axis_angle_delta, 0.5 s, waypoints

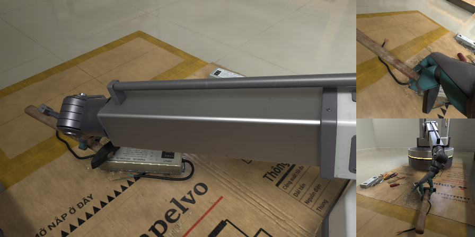R 863 229 76, 25 26 -93, 38 -91 -15, 20, tips 17 36 122, 23 74 124, 4 68 126, -18 142 93, -39 121 81. Camera 325 434 655, 51 -53 -68, -72 -69 0

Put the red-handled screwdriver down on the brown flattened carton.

position: 0.0 0.0 0.6; rotation: -0.89 0.45 0.11 0.1; gripper: 0.5; thumb: 0.2 2.0 -0.8; index: -0.1 -1.1 -0.1; middle: 0.1 -1.1 -0.4; ring: 0.0 0.0 0.0; little: 0.0 0.0 0.0
